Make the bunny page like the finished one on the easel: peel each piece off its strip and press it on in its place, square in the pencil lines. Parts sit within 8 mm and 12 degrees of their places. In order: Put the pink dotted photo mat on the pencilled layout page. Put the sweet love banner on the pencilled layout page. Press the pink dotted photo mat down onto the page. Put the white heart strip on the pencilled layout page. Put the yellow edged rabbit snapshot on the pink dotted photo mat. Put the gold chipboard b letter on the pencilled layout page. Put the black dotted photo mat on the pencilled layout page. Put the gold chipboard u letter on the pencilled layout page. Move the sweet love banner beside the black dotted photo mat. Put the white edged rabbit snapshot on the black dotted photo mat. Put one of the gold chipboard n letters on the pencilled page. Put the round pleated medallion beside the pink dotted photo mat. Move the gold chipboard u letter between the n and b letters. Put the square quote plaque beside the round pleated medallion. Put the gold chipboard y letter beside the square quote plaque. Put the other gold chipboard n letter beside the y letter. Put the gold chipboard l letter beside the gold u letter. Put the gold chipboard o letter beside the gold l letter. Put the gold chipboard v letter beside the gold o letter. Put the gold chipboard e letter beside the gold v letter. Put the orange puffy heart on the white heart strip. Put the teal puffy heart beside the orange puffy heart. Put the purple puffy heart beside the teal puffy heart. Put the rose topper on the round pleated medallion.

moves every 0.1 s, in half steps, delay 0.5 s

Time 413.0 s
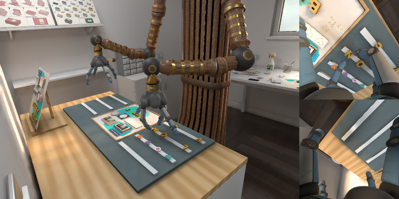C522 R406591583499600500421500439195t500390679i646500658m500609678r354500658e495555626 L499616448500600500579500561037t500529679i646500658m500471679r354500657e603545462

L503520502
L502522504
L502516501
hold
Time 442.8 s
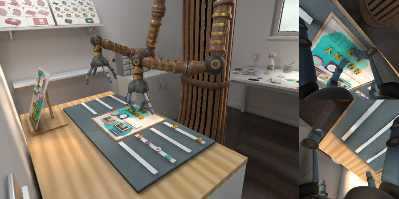C522 R406591583499600500421500439195t500390679i646500658m500609678r354500658e495555626 L475619511492600494579510561031t500525677i646500658m500473679r357500660e582555492

L509472492t500507503m500498500e501498486
L527462471501500498500t500503500e510486447
L546462447504500495500t500500499e523480424
L558472428504500495500e535470406
L567486423505500494500e545470411
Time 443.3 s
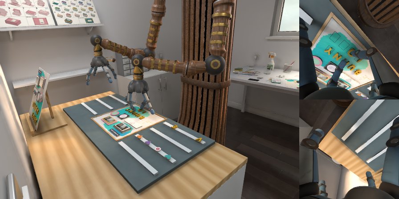C522 R406591583499600500421500439195t500390679i646500658m500609678r354500658e495555626 L475618511492600494579510561034t500527679i646500658m500473679r356500660e582555492

L570494418505500494500e554472433
L569498419506500492500e557476448
L569498419506500492500
L569498417503500492500
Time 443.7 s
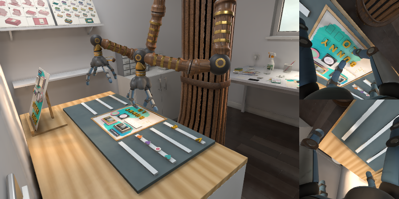C522 R406591583499600500421500439195t500390679i646500658m500609678r354500658e495555626 L485611499494600495579508561038t500529679i646500658m500472679r356500660e588552477

L569498417
L569500417502500497500
L570500418
L569498419
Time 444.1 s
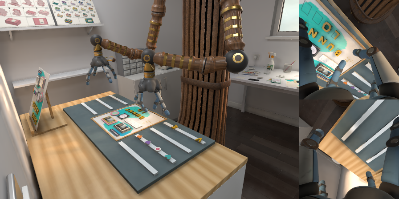C522 R406591583499600500421500439195t500390679i646500658m500609678r354500658e495555626 L498611484498600499579502561038t500529679i646500658m500472679r356500660e602546464

L568498421
L568498421
L568500421
L568500421
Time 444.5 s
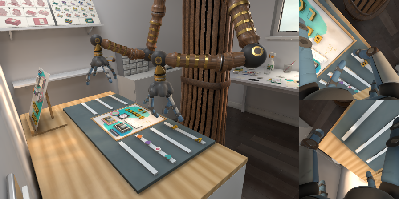C522 R406591583499600500421500439195t500390679i646500658m500609678r354500658e495555626 L514611463500600500579500561038t500529679i646500658m500472679r356500660e617539456

L568500421
L566500420
L566506424
L559510432
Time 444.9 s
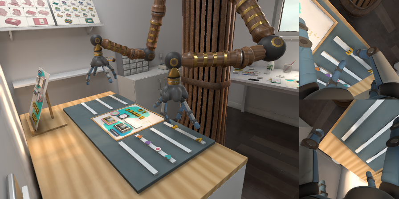C522 R406591583499600500421500439195t500390679i646500658m500609678r354500658e495555626 L527611448500600500579500561038t500529679i646500658m500472679r356500660e631531452

L543516450
L527520468
L514516485
L505510496
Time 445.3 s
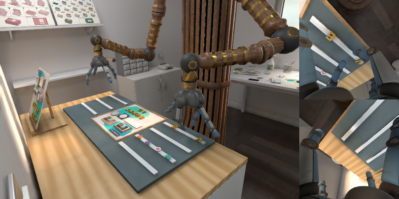C522 R406591583499600500421500439195t500390679i646500658m500609678r354500658e495555626 L542612431500600501579500561038t500529679i646500658m500472679r356500660e643524450

hold
hold
hold
hold
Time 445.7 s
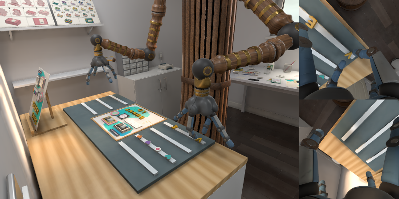C522 R406591583499600500421500439195t500390679i646500658m500609678r354500658e495555626 L549616422500600501579500561038t500529679i646500658m500472679r356500660e646521450

hold
hold
hold
L498498506
hold
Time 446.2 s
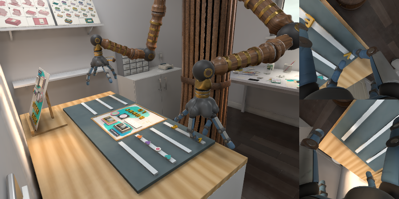C522 R406591583499600500421500439195t500390679i646500658m500609678r354500658e495555626 L549616422500600500579500561038t500529679i646500658m500472679r356500660e646522450

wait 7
L502508501
L502520501
L500522503
L502516504
hold
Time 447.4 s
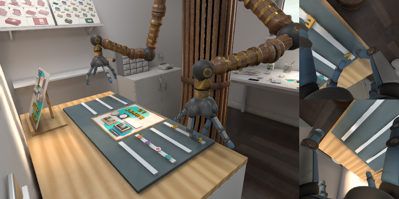C522 R406591583499600500421500439195t500390679i646500658m500609678r354500658e495555626 L548616423500600500579500561038t500529679i646500658m500472679r356500660e646522450

L502500501
hold
Lt500493500m500506500r498500498
Lt500488500m500511500
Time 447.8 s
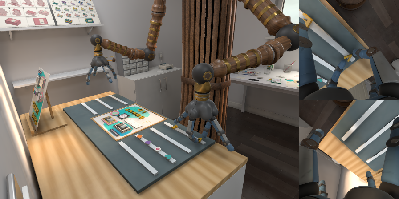C522 R406591583499600500421500439195t500390679i646500658m500609678r354500658e495555626 L548621423500600501579500561038t500529679i646500658m500472679r356500660e645523451

Lt500496498i499500501m500505498r499500499
Lt500498499i500500499m500502499r497500497
Lt500496498i499500500m500504498r497500497
Li498500502m500505499r499500499
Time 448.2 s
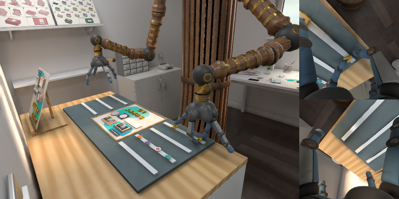C522 R406591583499600500421500439195t500390679i646500658m500609678r354500658e495555626 L548621422500600500579500561032t500526679i646500658m500474679r357500660e645523451

L500496503i499500501r501500500
L500492503i499500500r501500501
L500486503i499500501
L502482501i498500501r498500499
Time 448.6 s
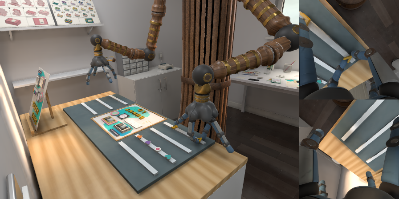C522 R406591583499600500421500439195t500390679i646500658m500609678r354500658e495555626 L548621422500600500579500561024t500521678i643500661m500478678r358500661e645523451

L502480501i496500503
L500482503i497500502
L500488503i496500503r502500501
hold
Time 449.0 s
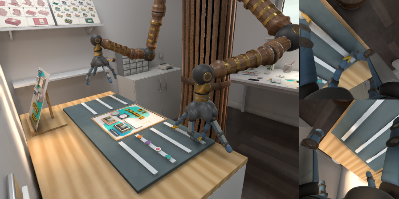C522 R406591583499600500421500439195t500390679i646500658m500609678r354500658e495555626 L548619423500600500579500561021t500520679i640500662m500479679r361500663e645523451

Lr504500503
hold
hold
L497484508
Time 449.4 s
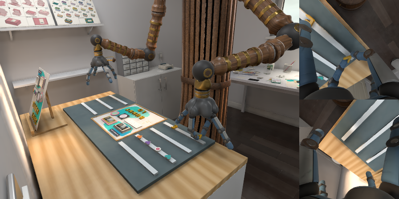C522 R406591583499600500421500439195t500390679i646500658m500609678r354500658e495555626 L548616423500600500579500561021t500520679i637500665m500479679r361500664e646522451

L489470517499498502500
L472472539
L454482563
L439490579
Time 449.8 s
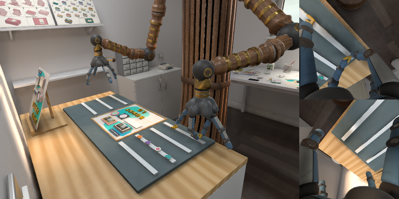C522 R406591583499600500421500439195t500390679i646500658m500609678r354500658e495555626 L548616423500600500579500561021t500520679i634500667m500479679r365500666e646522451

L436494584
L436498587
L436498587
L437498585
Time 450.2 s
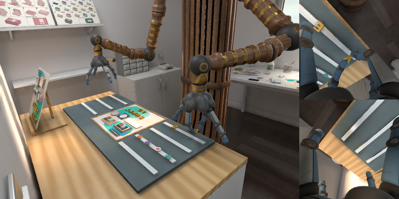C522 R406591583499600500421500439195t500390679i646500658m500609678r354500658e495555626 L542611430499600500579501562021t500520679i634500667m500479679r365500666e644524451

L437500585
L437500585500500500500
L436498587
L437498585
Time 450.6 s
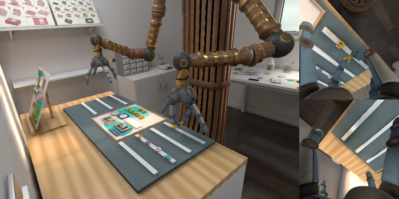C522 R406591583499600500421500439195t500390679i646500658m500609678r354500658e495555626 L528611448500600500579500562021t500520679i634500667m500479679r365500666e632531453

L437500585
L437500585
L437498585
L437498585
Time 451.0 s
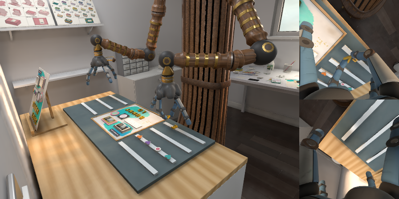C522 R406591583499600500421500439195t500390679i646500658m500609678r354500658e495555626 L514611467500600500579500562021t500520679i634500667m500479679r365500666e618539458

L437500583
L439500579
L440498578
L449500569e444516560
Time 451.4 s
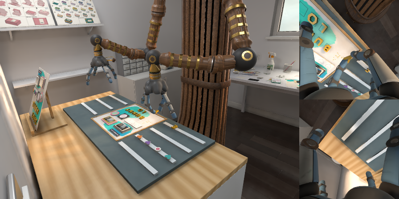C522 R406591583499600500421500439195t500390679i646500658m500609678r354500658e495555626 L500611485500600500579500562021t500520679i634500667m500479679r365500666e602547466

L457504560
L461504554
L461508551
L459516550
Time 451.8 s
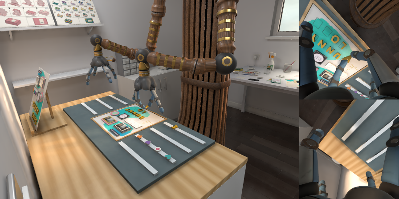C522 R406591583499600500421500439195t500390679i646500658m500609678r354500658e495555626 L484611505501600500579499562021t500520679i634500667m500479679r365500666e586552479

L469520537
L485518516
L496510502
Lm500505498r501500500
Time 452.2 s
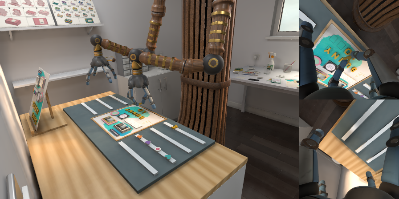C522 R406591583499600500421500439195t500390679i646500658m500609678r354500658e495555626 L476612516501600500579499562021t500520679i634500667m500479679r365500666e575553486

hold
hold
hold
hold
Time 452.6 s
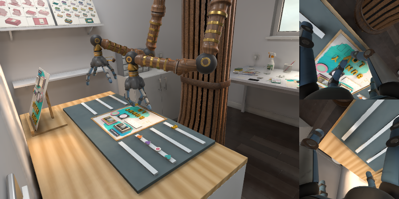C522 R406591583499600500421500439195t500390679i646500658m500609678r354500658e495555626 L472616521501600500579500562021t500520679i634500667m500479679r365500667e570552487

hold
L504500495
hold
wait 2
L504510501e495498494
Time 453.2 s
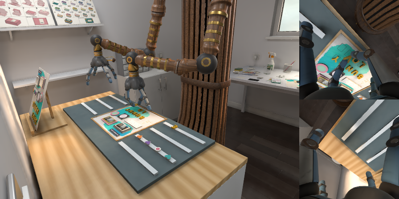C522 R406591583499600500421500439195t500390679i646500658m500609678r354500658e495555626 L472616521500600500579500562021t500520679i634500667m500479679r366500667e571552487

L506520499
L506522499
L504518501t500498499m500504498
L503510500t500499500m500501500
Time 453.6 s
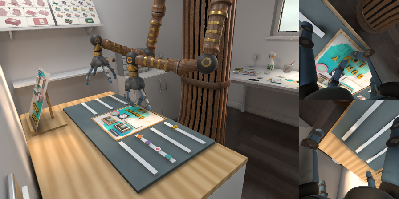C522 R406591583499600500421500439195t500390679i646500658m500609678r354500658e495555626 L472616521500600500579500562021t500520679i634500667m500479679r366500667e571552487

Lt500501500m500499500
Lt500502500m500498500
Lt500502500m500498500
Lt500503500m500497500
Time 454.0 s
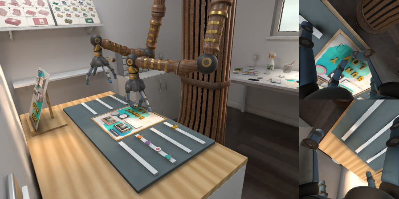C522 R406591583499600500421500439195t500390679i646500658m500609678r354500658e495555626 L472621521500600500579500562021t500520679i634500667m500479679r366500667e571552488

Lt500505500i502500499m500495500r498500499
Lt500506500i507500495m500495500r493500495
Lt500505500i508500493m500497500r491500494
Lt500504500i507500494r492500494
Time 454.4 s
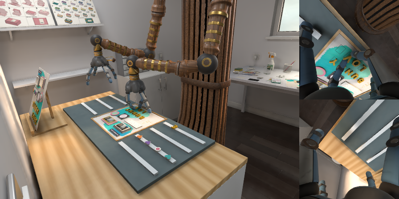C522 R406591583499600500421500439195t500390679i646500658m500609678r354500658e495555626 L472621521500600500579500562024t500521679i634500667m500478679r366500667e571553488

L503496500r495500496
L503484500498500503500t500498500i505500495m500503499
L501474498495500506500t500497499i502500498r502500502
L492480491493500510500t500499500i504500496m500500501r498500498
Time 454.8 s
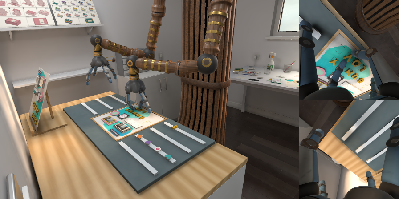C522 R406591583499600500421500439195t500390679i646500658m500609678r354500658e495555626 L472621521500600500579500562034t500527678i640500663m500473679r360500663e571553488

L482492481490500513500t500499500i505500496m500502500r499500499
L482500484t500500501m500498501r498500498
L492506491498500503500r497500497
L498510496i504500496m500498500
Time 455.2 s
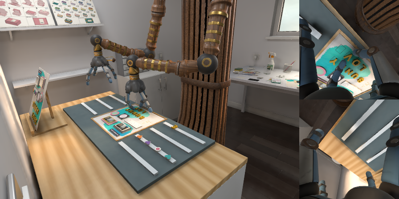C522 R406591583499600500421500439195t500390679i646500658m500609678r354500658e495555626 L472619521498600499579502562034t500528678i641500662m500474678r356500659e572553488

L503512500i503500497
L504508498
Li504500496
hold
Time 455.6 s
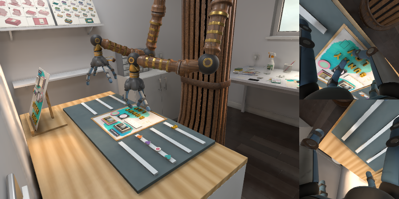C522 R406591583499600500421500439195t500390679i646500658m500609678r354500658e495555626 L468618517492599494578510561033t500527679i643500660m500474679r357500660e572553487

Lt500503501
L502502497t500503502
L504488495e497496490
L510472490t500505502m500498500
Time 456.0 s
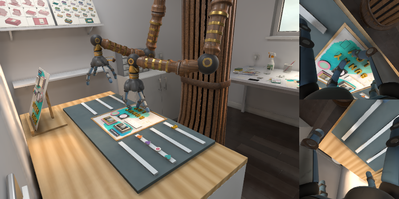C522 R406591583499600500421499439195t500390679i646500658m500609678r354500658e495555626 L468619518492600494578510561032t500525678i643500660m500473679r357500660e572553487

L527462471501500498500t500502500
L548462451502500497500t500500499e539502482
L557472438504500495500r496500496e541490446
L558486434504500495500e534472410
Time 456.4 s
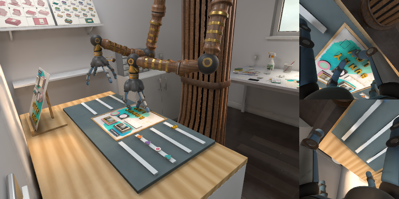C522 R406591583499600500421500439195t500390679i646500658m500609678r354500658e495555626 L468619517492600494578510561033t500526679i643500660m500473679r357500660e572552487

L563494427503500492500e539468409
L568498421504500491500e552474432
L571500421506500492500e560478448
L572498422506500492500
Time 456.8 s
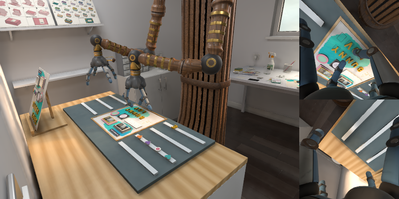C522 R406591583499600500421500439195t500390679i646500658m500609678r354500658e495555626 L475612510493600495579509561038t500529679i643500660m500471679r357500660e580552481

L572498422
L571498421
L571500421
L571500421
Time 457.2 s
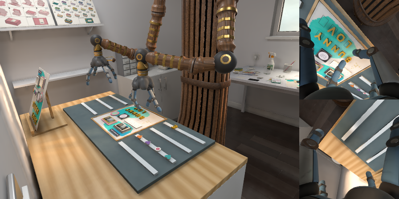C522 R406591583500600500421500439195t500390679i646500658m500609678r354500658e495555626 L488611494497600498579504561037t500528679i643500660m500471679r357500660e592546465

L570502422
L570504422
L564510430
L555518441
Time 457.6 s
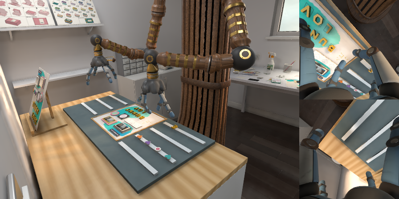C522 R406591583499600500421500439195t500390679i646500658m500609678r354500658e495555626 L505610475499600500579501561037t500528679i643500660m500471679r357500660e608540457

L536520460
L517518481
L506512495
hold
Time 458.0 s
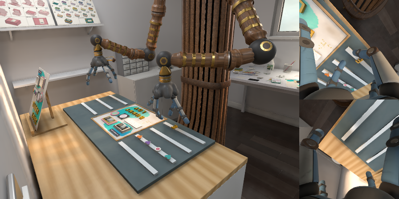C522 R406591583499600500421500439195t500390679i646500658m500609678r354500658e495555626 L519612458499600500579501561037t500528679i643500660m500471679r357500660e624533451

hold
hold
hold
hold
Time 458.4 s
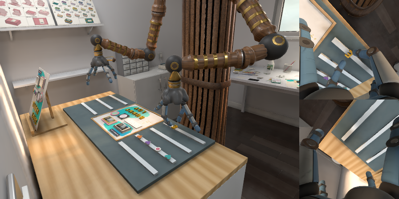C522 R406591583499600500421500439195t500390679i646500658m500609678r354500658e495555626 L524616453500600500579500561037t500528679i643500660m500471679r357500660e628531451

hold
L500500503
L501500506
hold
hold
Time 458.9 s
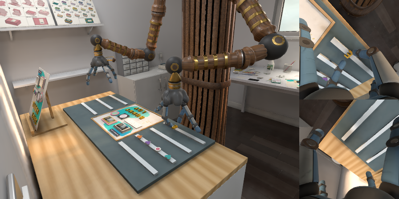C522 R406591583499600500421500439195t500390679i646500658m500609678r354500658e495555626 L525616453500600500579500561037t500528679i643500660m500471679r357500660e628531451

L502500501
L500510503
L499520504
L500520503500502500500
L502516501
L502508501
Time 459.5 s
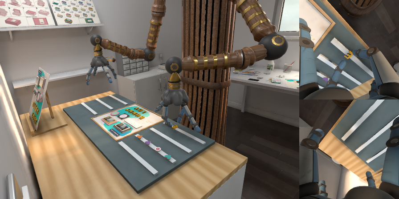C522 R406591583499600500421500439195t500390679i646500658m500609678r354500658e495555626 L524616453500600500579500561037t500528679i643500660m500471679r357500660e628531451

hold
hold
Lt500495500i503500497m500505500r497500498
hold
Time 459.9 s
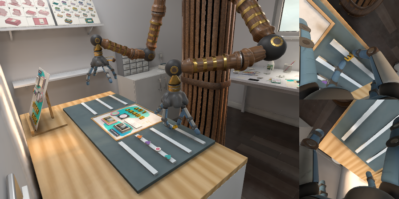C522 R406591583499600500421500439195t500390679i646500658m500609678r354500658e495555626 L524620453500600500579500561037t500528679i643500660m500471679r357500660e627532451

Lt500495500m500505500
Lt500495500i503500497m500501500
Lt500499500m500503499
Lt500499499i501500499m500505498r504500503
L502498501t500498499i499500500m500506498r507500506
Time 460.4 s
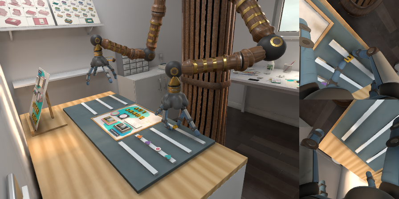C522 R406591583499600500421500439195t500390679i646500658m500609678r354500658e495555626 L524621453500600500579500561033t500526679i643500660m500473679r355500659e627532451

L502494501t500497499i499500501
L502486501r505500504
L502482501i501500499r505500504
L502482501
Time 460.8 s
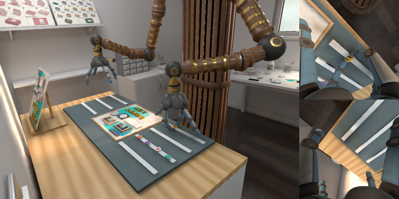C522 R406591583499600500421500439195t500390679i646500658m500609678r354500658e495555626 L524621453500600500579500561028t500522679i642500661m500475679r354500658e627532451

L502484501
L502488501i498500501r502500501
hold
Li496500502
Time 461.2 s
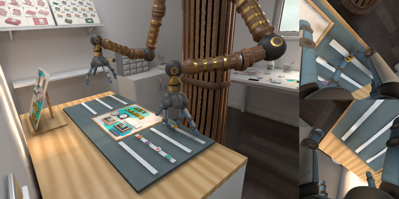C522 R406591583499600500421500439195t500390679i646500658m500609678r354500658e495555626 L524618453500600500579500561026t500522679i640500663m500476679r362500664e627532451

L500498503
hold
L499490504
L496478509
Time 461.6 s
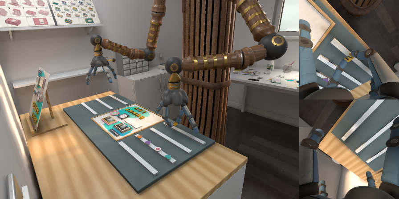C522 R406591583499600500421500439195t500390679i646500658m500609678r354500658e495555626 L524616453500600500579500561026t500522679i637500665m500476679r366500667e628531451

L483474525
L464478550
L446486570
L440492578
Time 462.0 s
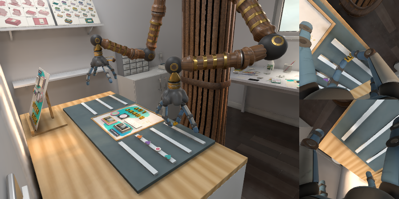C522 R406591583499600500421500439195t500390679i646500658m500609678r354500658e495555626 L524615454500600500579500561026t500522679i634500666m500476679r366500666e628531450

L442496579
L442498579
L440500578500500500500
L442500579
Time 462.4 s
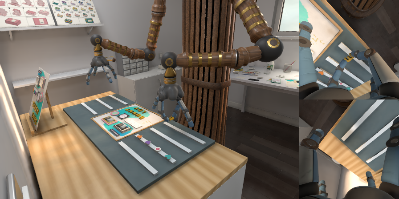C522 R406591583499600500421500439195t500390679i646500658m500609678r354500658e495555626 L517611463500600500579500561026t500522679i634500666m500476679r366500666e620535452

L443498577
L443498577
L443500577
L442500576
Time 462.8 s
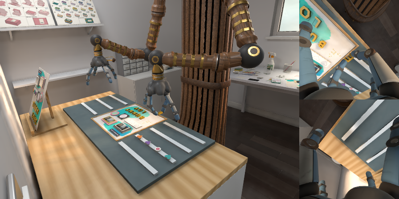C522 R406591583499600500421500439195t500390679i646500658m500609678r354500658e495555626 L503611480501600500579500561026t500522679i634500666m500476679r366500666e605542459

L444498573
L451498568e444514550
L454500563e447506540
L455502562e440492512
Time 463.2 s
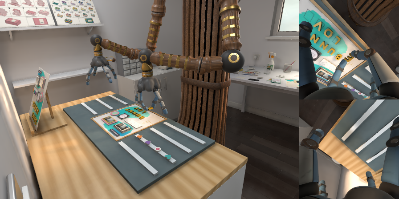C522 R406591583499600500421500439195t500390679i646500658m500609678r354500658e495555626 L489611499501600500579499561026t500522679i634500666m500476679r366500666e590548469

L453504558e426476481
L454508553e424470477
L455514552e434478497
L467518543e454488510
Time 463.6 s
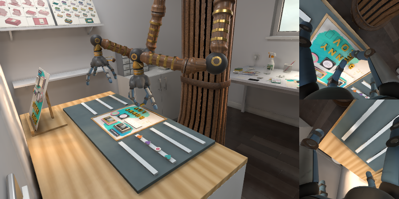C522 R406591583499600500421500439195t500390679i646500658m500609678r354500658e495555626 L477611514502600500579499561026t500522679i634500666m500476679r366500666e576551479

L485518523
L494512505
hold
hold
